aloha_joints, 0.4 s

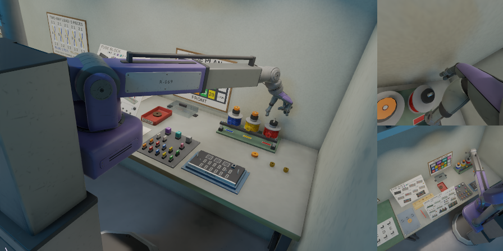R joints 29 86 244 -11 -51 18, 771 -422 162, 0 0 -100, 73 -69 0, 92, tips 15 -6 122, 24 101 120, 6 101 123, -9 31 79, -18 32 70. Torso joints 689. Base. Camera -396 -541 656, 77 40 -49, 50 -86 10
[0.515, 1.508, 0.244, -0.188, -0.884, 0.318, 0.99, 0.015, -0.006, 0.122, 0.024, 0.101, 0.120, 0.006, 0.101, 0.123, -0.009, 0.031, 0.079, -0.018, 0.032, 0.070, 0.689, 0.000, 0.000, 0.000]

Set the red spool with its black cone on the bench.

[0.513, 1.446, 0.248, -0.200, -0.824, 0.335, 0.99, 0.015, -0.007, 0.121, 0.024, 0.101, 0.121, 0.007, 0.101, 0.123, -0.009, 0.031, 0.078, -0.018, 0.032, 0.071, 0.689, 0.000, 0.000, 0.000]
